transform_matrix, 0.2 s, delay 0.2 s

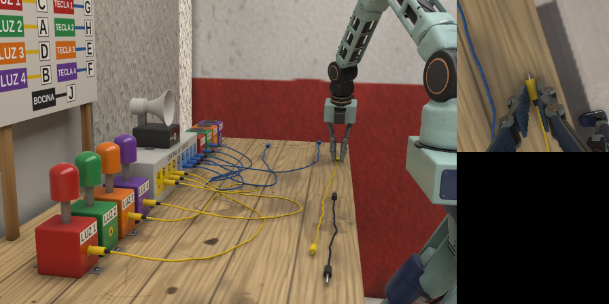R 221 -560 826, -2 -25 -97, -99 12 -1, 12. Base. Camera 348 1149 1205, 13 -97 -22, -99 -14 1
matrix: -0.117 -0.993 -0.023 0.221 -0.962 0.119 -0.248 -0.560 0.248 -0.007 -0.969 0.826; gripper: 0.012
base: 0.000 0.000 0.000

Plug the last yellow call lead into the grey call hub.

matrix: -0.100 -0.995 -0.019 0.226 -0.963 0.102 -0.248 -0.554 0.249 -0.007 -0.969 0.850; gripper: 0.000
